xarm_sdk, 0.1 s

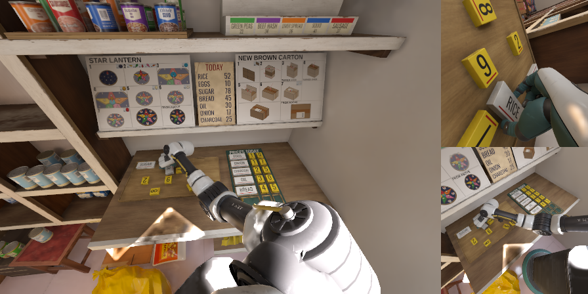R 670 -259 23, 42 -20 -88, 46 89 2, 25, tips 15 19 124, 15 75 125, 7 43 74, -10 40 66, -22 39 59. Base. Head -45 40. Camera 53 -64 660, 54 -54 -65, -71 -71 0
arm.set_servo_cartesian([669.9, -259.4, 23.1, 178.8, 28.1, 151.8])
arm.set_gripper_position(223)
arm.move_thumb(14.8, 18.7, 124.3)
arm.move_index(15.3, 74.7, 125.0)
arm.move_middle(6.5, 43.2, 73.8)
arm.move_ring(-9.8, 40.4, 65.8)
arm.move_little(-21.5, 38.7, 59.4)
base.move(0.0, 0.0, 0.0)
head.move(-45.0, 40.1)

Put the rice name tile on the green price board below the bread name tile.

arm.set_servo_cartesian([670.0, -259.4, 25.6, 178.8, 28.1, 151.8])
arm.set_gripper_position(83)
arm.move_thumb(15.8, 30.4, 122.4)
arm.move_index(16.3, 64.3, 123.6)
arm.move_middle(6.5, 43.1, 71.4)
arm.move_ring(-9.9, 40.4, 62.9)
arm.move_little(-20.5, 38.7, 57.0)
base.move(0.1, 0.0, 0.0)
